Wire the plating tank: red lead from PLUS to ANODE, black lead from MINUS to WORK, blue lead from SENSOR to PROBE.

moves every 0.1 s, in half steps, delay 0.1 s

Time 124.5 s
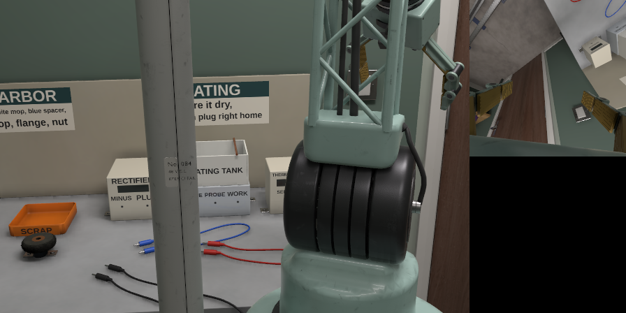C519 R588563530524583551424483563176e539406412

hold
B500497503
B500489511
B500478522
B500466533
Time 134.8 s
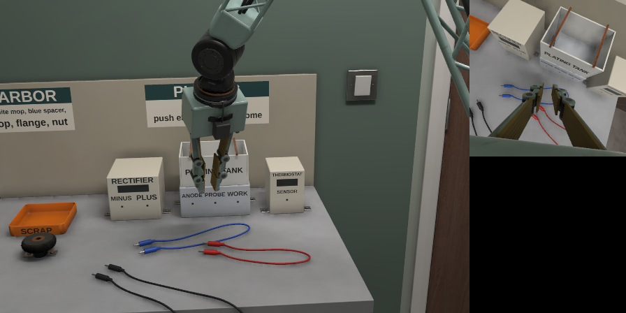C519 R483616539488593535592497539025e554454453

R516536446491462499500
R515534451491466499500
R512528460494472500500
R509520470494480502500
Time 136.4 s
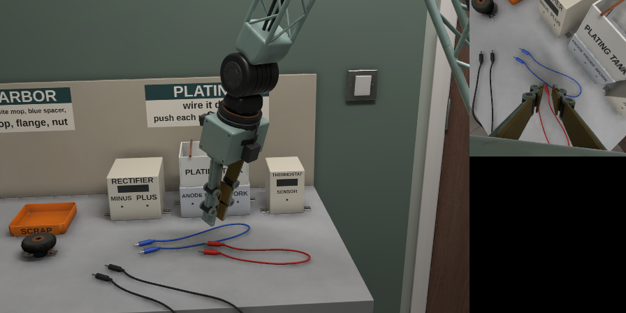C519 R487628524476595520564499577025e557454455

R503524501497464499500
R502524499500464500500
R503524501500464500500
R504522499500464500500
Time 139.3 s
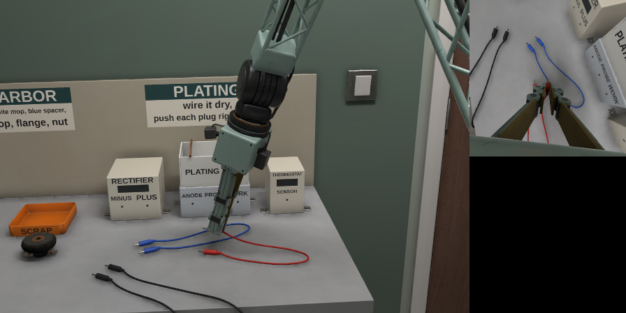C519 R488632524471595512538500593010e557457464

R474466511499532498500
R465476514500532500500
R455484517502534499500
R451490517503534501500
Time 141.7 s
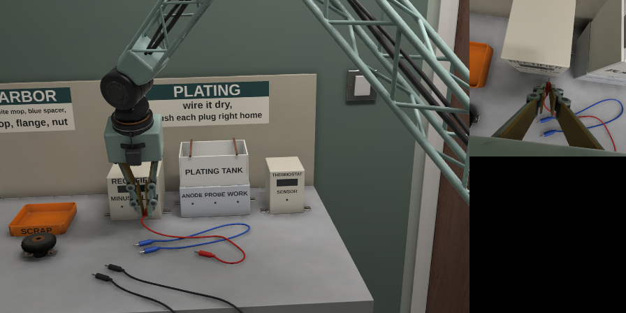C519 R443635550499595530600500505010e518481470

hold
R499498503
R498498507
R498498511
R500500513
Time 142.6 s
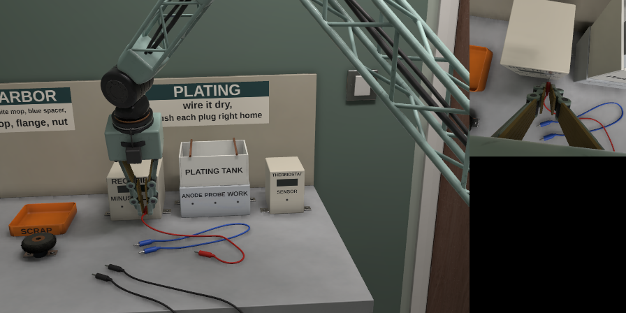C519 R442634553499595530600500505010e518482471

hold
hold
hold
R499500511
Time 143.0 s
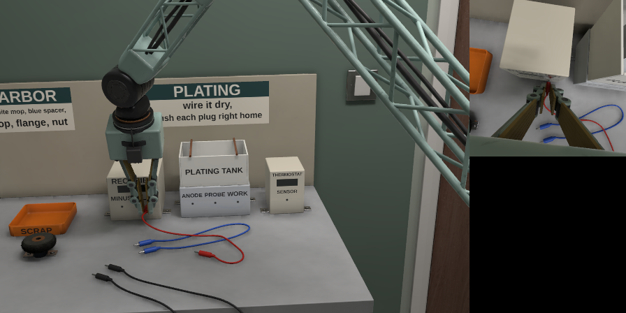C519 R442634554498595531600500505010e518482472

R498500520
R498500526
R498500526
hold
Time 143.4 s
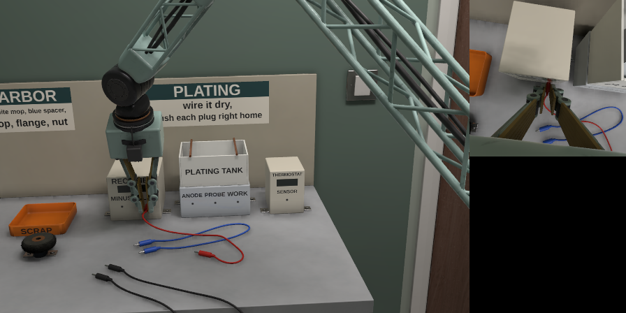C519 R442634556499596529600500505010e518483474

R498500518507500502513
R497500509
R499500498
R501502496
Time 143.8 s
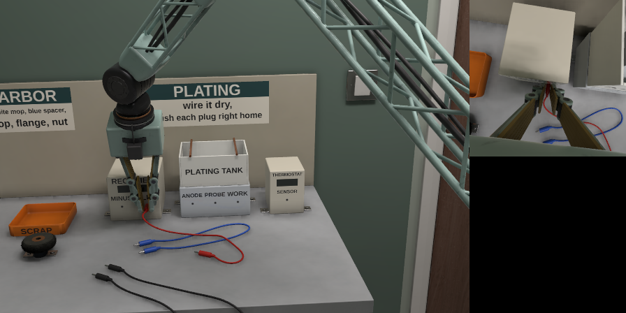C519 R442634557499596529600500505021e518483474

hold
hold
hold
hold
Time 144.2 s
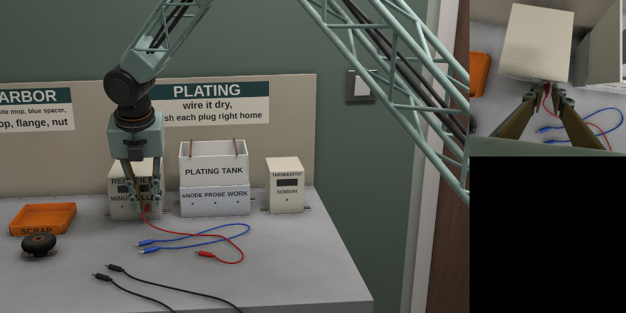C519 R442634557498595531600500505024e518483473

hold
hold
hold
R500478494
R503456484
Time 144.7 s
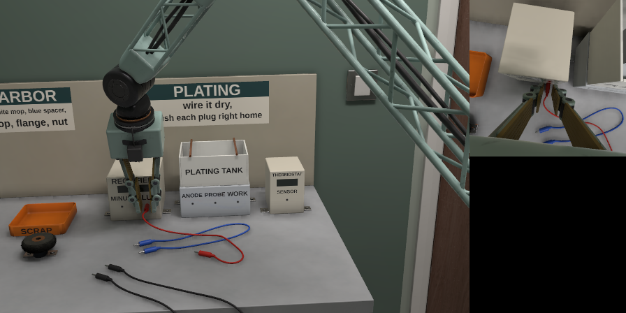C519 R442634556498595531600500505024e518483473

R516440467500496500500
R530448452500490500500
R552468436500484500500
R570490426498482501500
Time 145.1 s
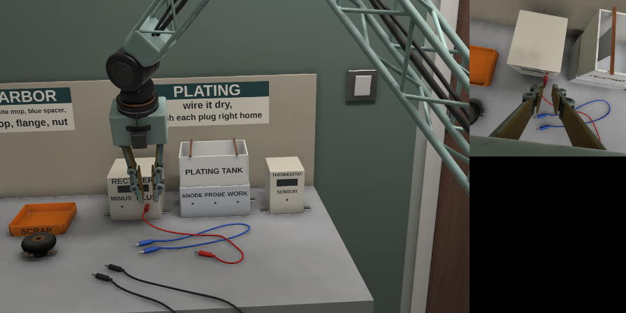C519 R446623549496595531600501510024e524475467

R579504421497480499500
R581506420497478499500
R580506418499478498500
R581506422499478496500
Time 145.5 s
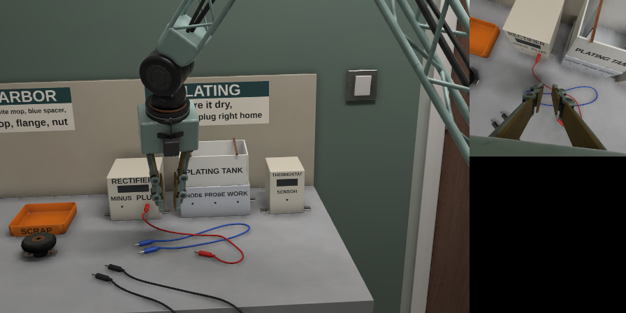C519 R462624532491595531597501525024e537463457

R576506426499480496500
R570506432497482497500
R555504444497486497500
R541504459497490497500
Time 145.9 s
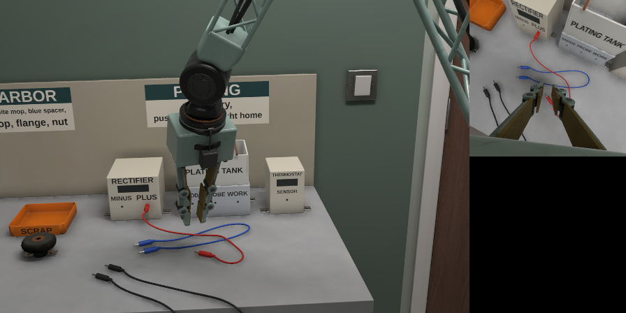C519 R477625517486594531592501539024e548455448

R524504477497494497500
R513502489
R505502496
hold
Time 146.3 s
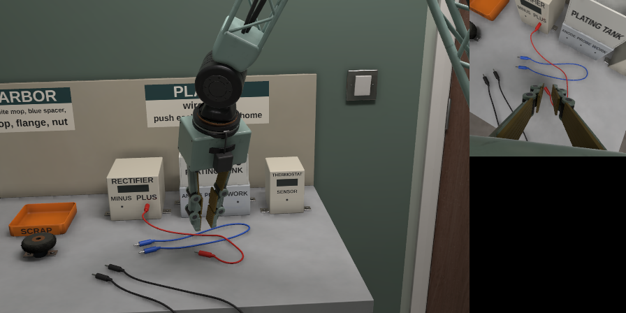C519 R481625512486594530591501542024e552452444

hold
hold
hold
R500504500500492500500
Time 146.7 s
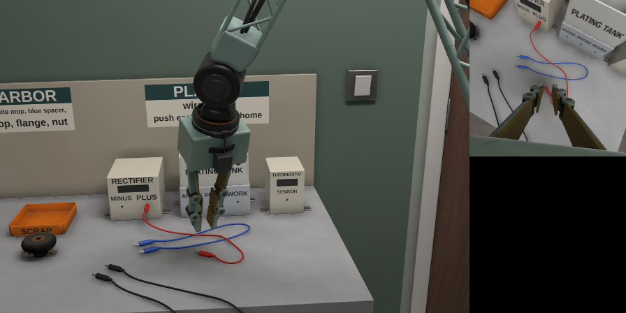C519 R481625512486595529591500542024e552452445

R502508499499484498500
R504514501499476498500
R504518501497470499500
R504522499497466499500
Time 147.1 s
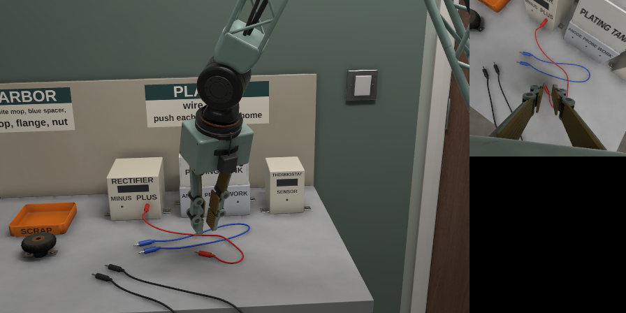C519 R482627512484595527585499553024e552452446

R502520499497466499500
R504520499497468499500
R504518501498468501500
R504518499498470501500
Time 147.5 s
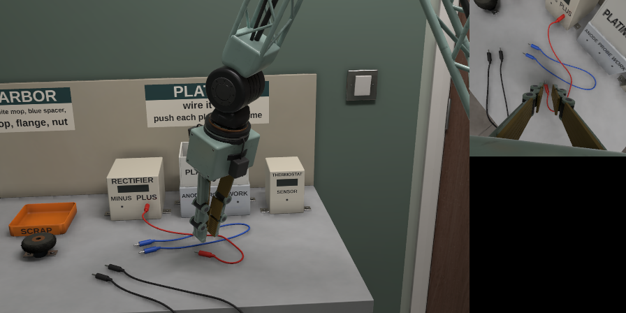C519 R483631512479595521570500572024e552454450

R504516499500472500500
R502516499501472502500
R502514499501474502500
R503514501501476502500
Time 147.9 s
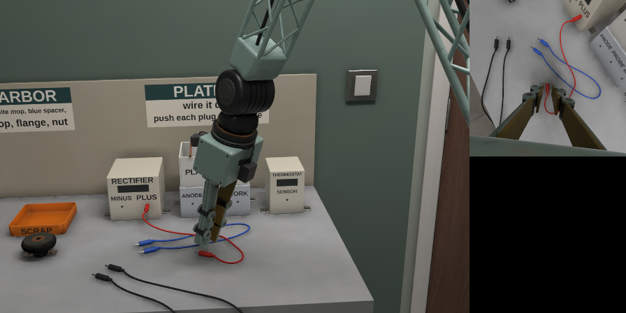C519 R483635512475595517554500584024e552455454

R502522499500480500500
R502530499500484500500
R500532500
R500526500
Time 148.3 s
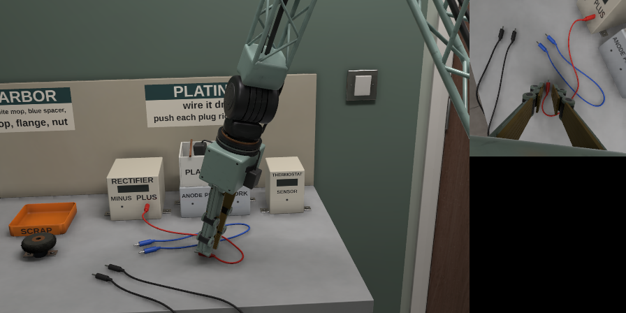C519 R484640512472595513543500590024e551457459

R500516500
R502510499
hold
hold
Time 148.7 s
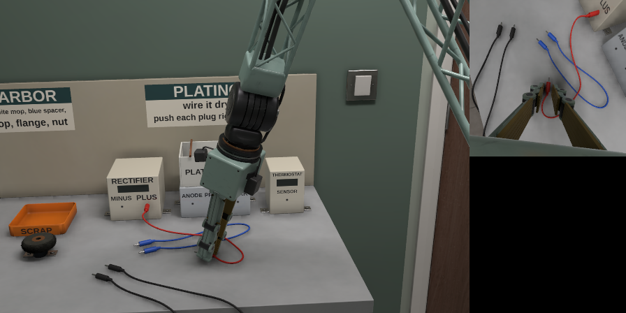C519 R484643512472595513542500591024e549459461

hold
R499504498500498500490
R499504498500498500490
R500504500500500500490
R500504500500500500480
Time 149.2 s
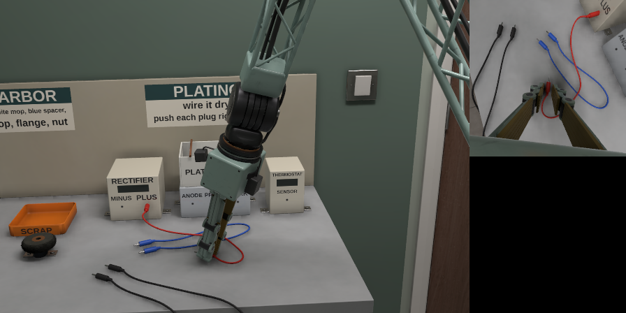C519 R484643512472595513542500591020e549459461

hold
hold
hold
hold
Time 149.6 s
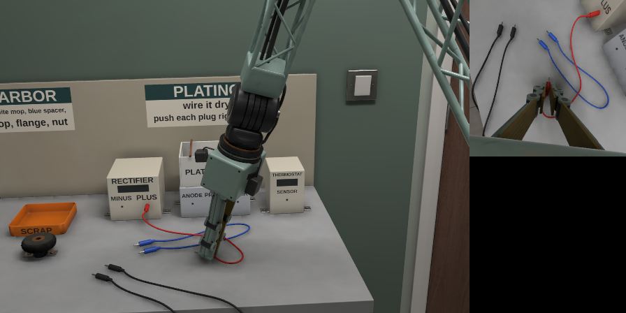C519 R484643512472595513542500591010e549459461

R500496500500504500500
R500482500500510500500
R500466500500516500500
R500460500499520498500
R500460500499520498500
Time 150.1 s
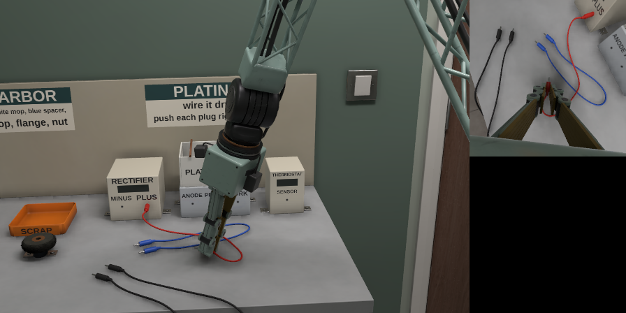C519 R484639512472595515547500588010e551457458

R501460502500520500500
R496460508500524500500
R494460513500528500500
R491466522502530499500
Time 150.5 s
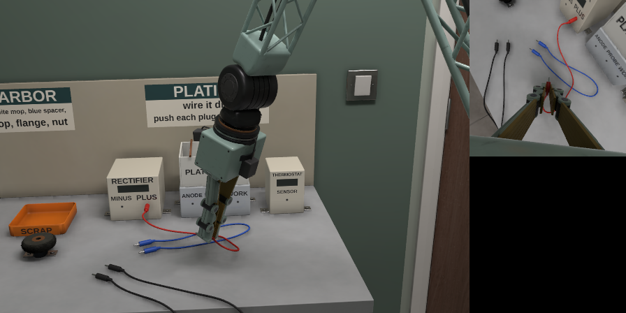C519 R484631512475595518560501580010e555453452

R488472534502534499500
R481480542503536501500
R481486549503538501500
R481490549503538501500
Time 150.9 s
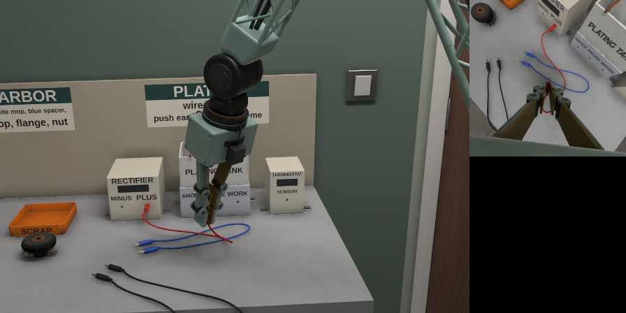C519 R481625519480595524577500564010e554453450

R481496551503538501500
R481502549503538501500
R481508549502538499500
R481514549502536499500
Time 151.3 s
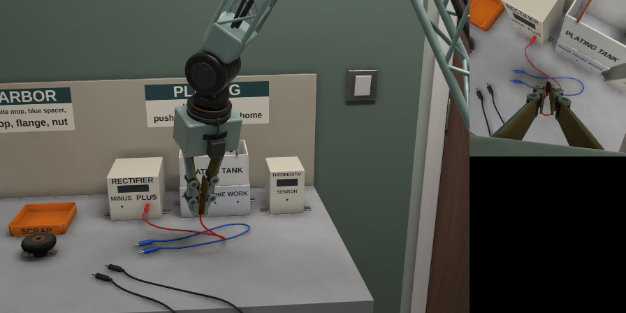C519 R477624529487595528591501540010e549456454

R481520549502536499500
R484520546502534499500
R485524549502528499500
R488526551503520501500
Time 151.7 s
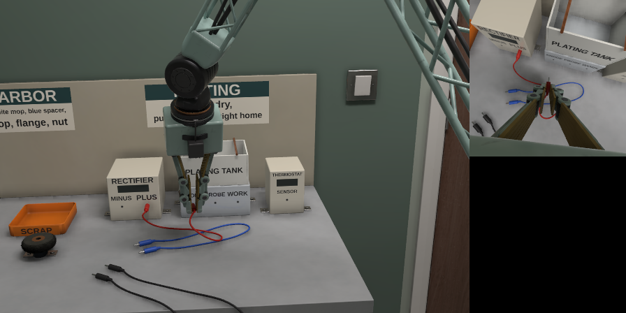C519 R473627539495595530599500516010e541462460

R491528547503512501500
R494522540
R498518530
R500512519
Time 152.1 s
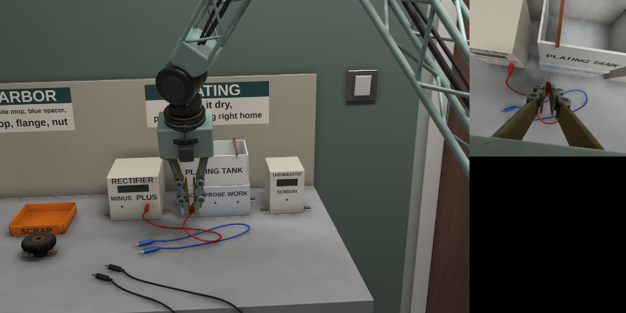C519 R471633548499595530600499505010e535469468

R499506511
hold
hold
R500500500
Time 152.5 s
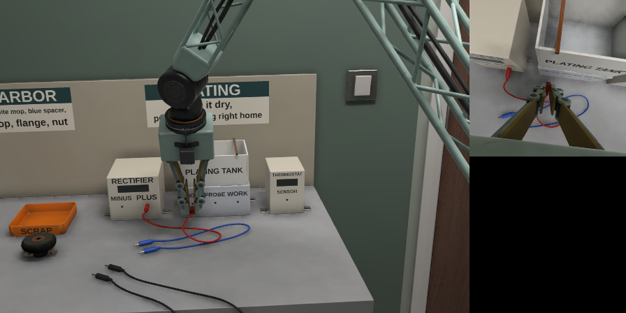C519 R471634551498595531600500506010e535470470

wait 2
R499500504
R501500508
R499500511
R499500511
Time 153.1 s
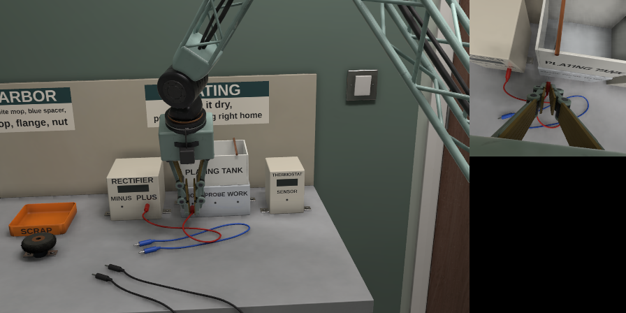C519 R471634552499595531600500506010e534470470

R499500511
R499500511
R499500511
R499500511
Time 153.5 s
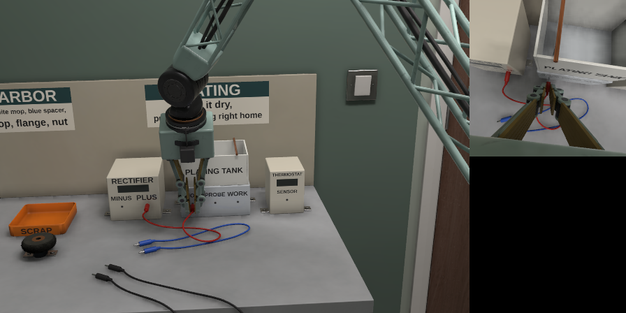C519 R471634554498595531600500506010e534471471

R499500509
hold
hold
hold
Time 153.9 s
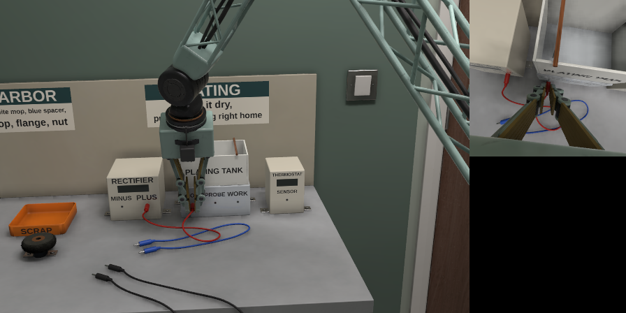C519 R471634555499595531600500506010e534471472

R499500511
R498500520
R498500526
R497500528
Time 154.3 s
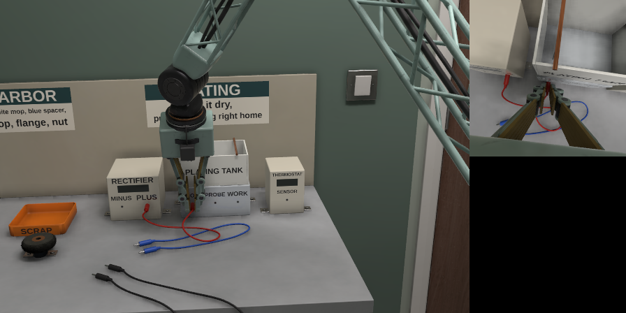C519 R471634557499595530600500506010e534472473

R498500524
R498500520507500502513
R499502509
R501502496
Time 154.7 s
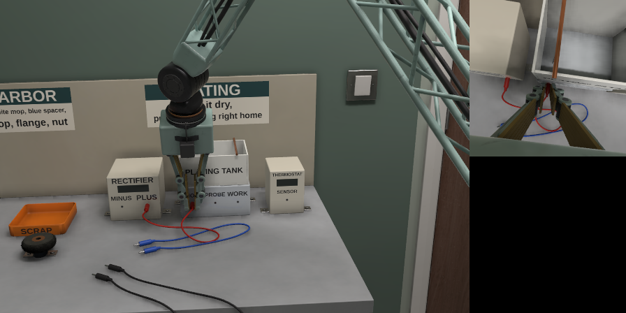C519 R471634558498596529600500506016e534473475

hold
hold
R501500497
hold
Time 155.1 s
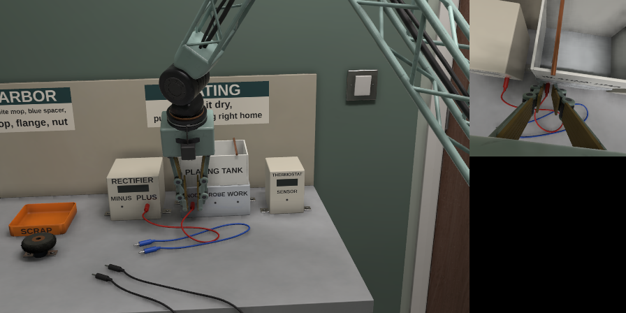C519 R471634558498595531600500506024e535472474

hold
hold
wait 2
R500480494
R497458486
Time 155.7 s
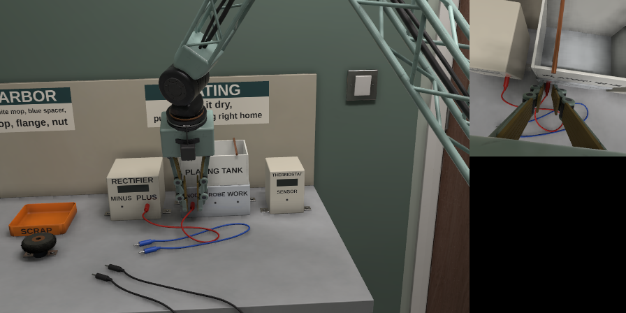C519 R471634558498595531600500506024e534472473

R491442467500498500500
R479448450500494500500
R463466428500490500500
R452486413499486498500
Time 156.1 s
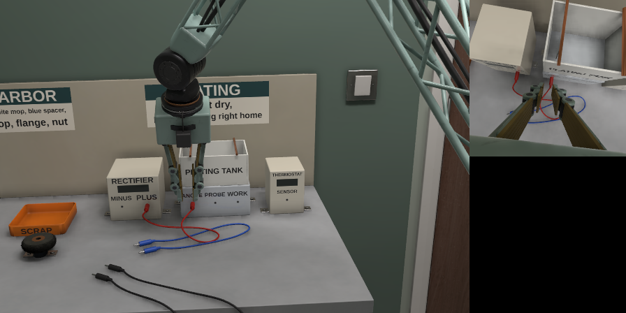C519 R468624550497595532600501508024e538467466

R443502407499484498500
R440504404498484501500
R440504404498484501500
R441506406498484501500
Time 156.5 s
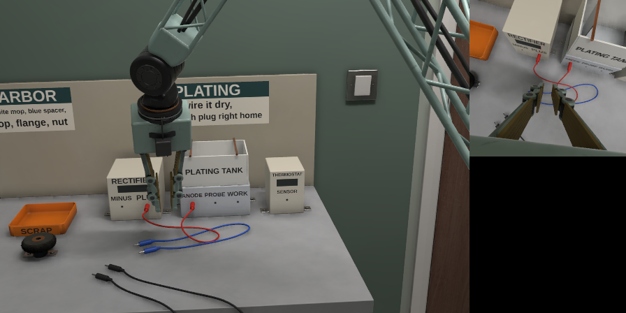C519 R456623531494595532598500519024e534464456

R443506405498484501500
R443504405499484503500
R440504404499484503500
R441504406499484503500
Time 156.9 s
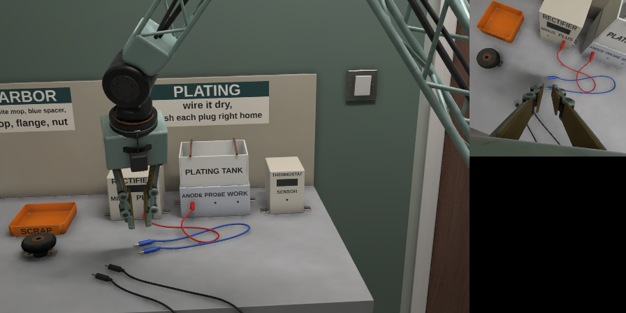C519 R444624511490594532595500530024e530463446

R445504411498484501500
R452504419498486501500
R462504437498488501500
R471502453499492503500
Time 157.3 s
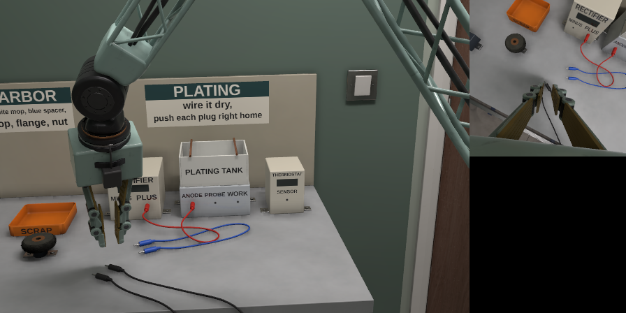C519 R433625494487594532592499539024e525464437

R482502472
R491502486496496501500
hold
hold
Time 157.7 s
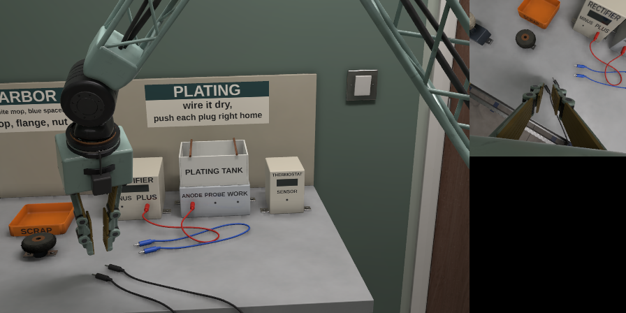C519 R430625489486594531590500543024e523464434

hold
R500500500
hold
hold
R500504500500492500500
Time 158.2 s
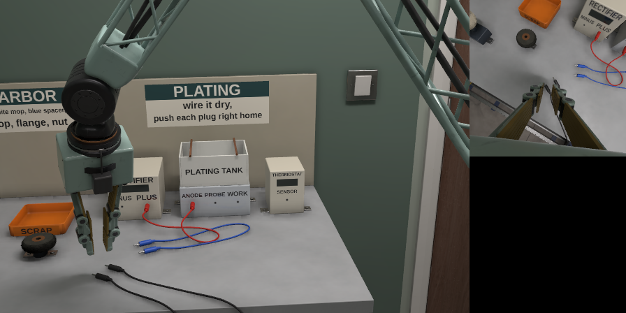C519 R430625488486594530590500543024e523464434

R503510501500484500500
R503518503499474498500
R503522503497466499500
R503526503497462499500
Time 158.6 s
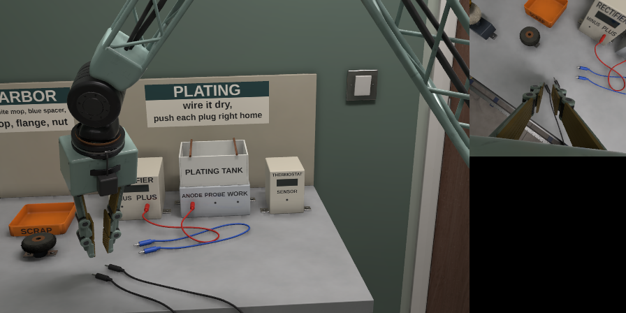C519 R430627489483594529585500552024e523464435

R505524503497460499500
R504524501498460501500
R505524503498462501500
R503522501499466503500
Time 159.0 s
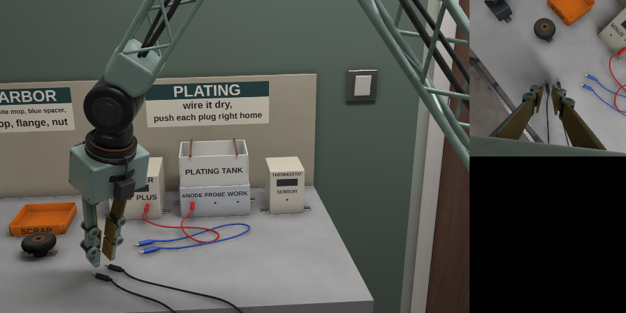C519 R431632489477595522568499574024e524465440

R503520501501470502500
R504522501501476502500
R503528501500482500500
R501532502500490500500
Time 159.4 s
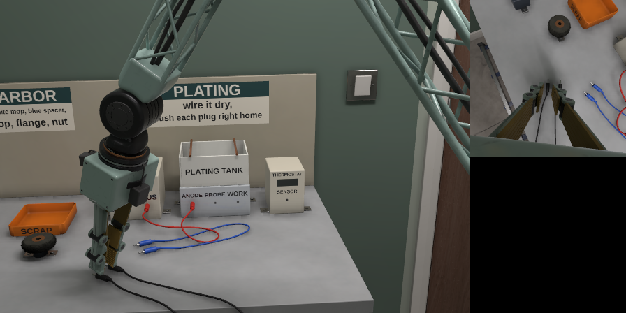C519 R432636489472594517550500587024e524466443

R500530500
R499520498
R500512500
hold
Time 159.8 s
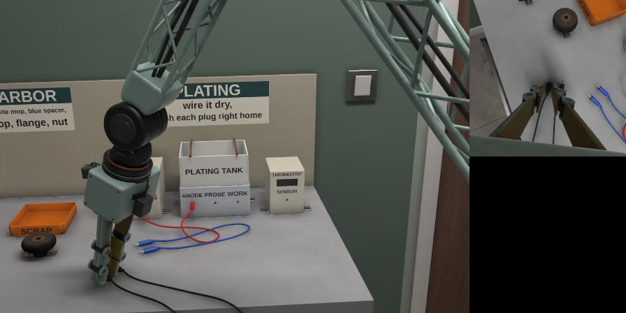C519 R432642489471595515546500589024e521469446

hold
hold
R502502499500500500490
R500502500500500500490
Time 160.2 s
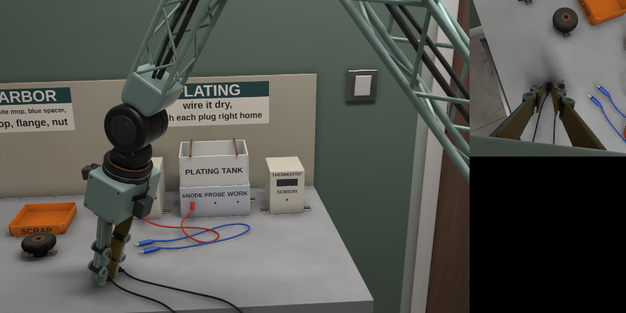C519 R432642490471594515546500589024e521469446

R500502500499500498490
R500500500500500500487
hold
hold
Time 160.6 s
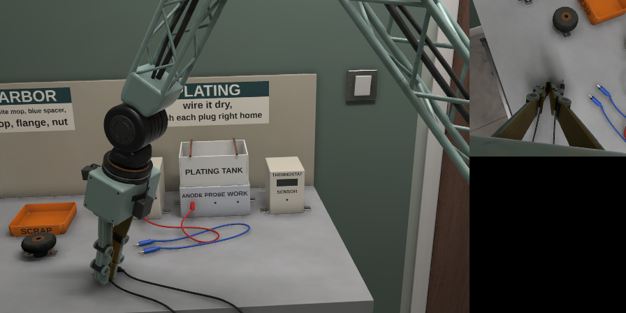C519 R432643489471594515546500589011e521469446

hold
hold
R500490500499504498500
R500474500499512498500
R501452502500522500500
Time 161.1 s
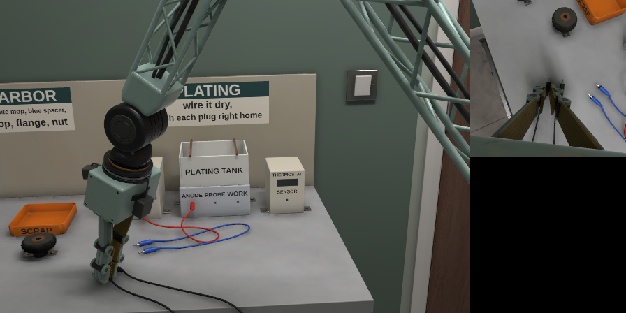C519 R432642489472595515548500588010e521468446

R499436504500530500500
R497432516500536500500
R495442535501540497500
R494460557502540499500
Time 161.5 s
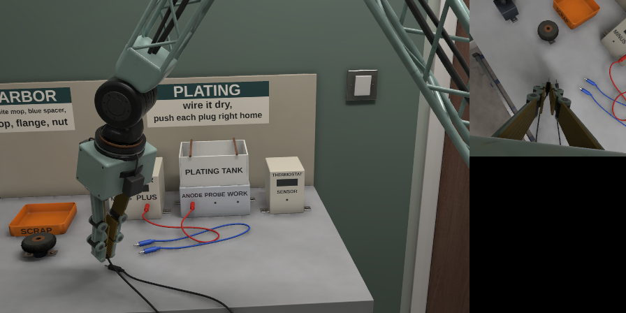C519 R432629492475595521566501575010e526464441

R490474577502540499500
R490484590503540501500
R489492592504540501500
R491498592505540503500
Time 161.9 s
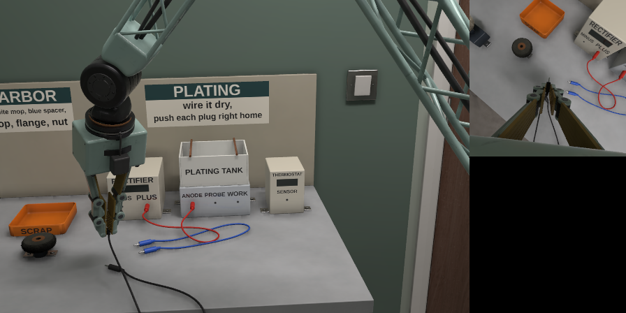C519 R430624507483595526585501553010e525465444

R491504592504540501500
R491514592504540501500
R490520590503540501500
R490524588504538501500
